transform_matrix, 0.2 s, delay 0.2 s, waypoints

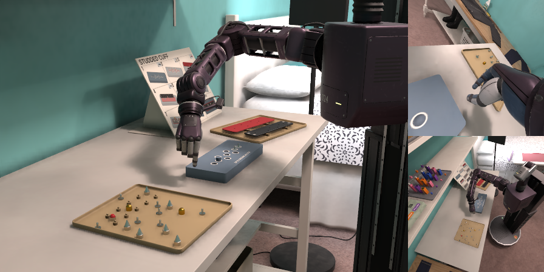R 401 -181 65, -1 0 -100, 29 96 -1, 7, tips 13 25 105, 13 53 106, 5 37 62, -8 34 55, -18 33 50. Base. Camera 695 994 475, -25 -93 -27, -97 26 0
matrix: -0.957 0.291 -0.008 0.401 0.292 0.957 -0.004 -0.181 0.006 -0.006 -1.000 0.065; gripper: 0.007; thumb: 0.013 0.025 0.105; index: 0.013 0.053 0.106; middle: 0.005 0.037 0.062; ring: -0.008 0.034 0.055; little: -0.018 0.033 0.050
base: 0.000 0.000 0.000

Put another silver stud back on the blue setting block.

matrix: -0.956 0.294 0.007 0.474 0.294 0.956 -0.002 -0.105 -0.007 0.000 -1.000 0.065; gripper: 0.006; thumb: 0.013 0.026 0.105; middle: 0.005 0.037 0.063; ring: -0.008 0.033 0.055
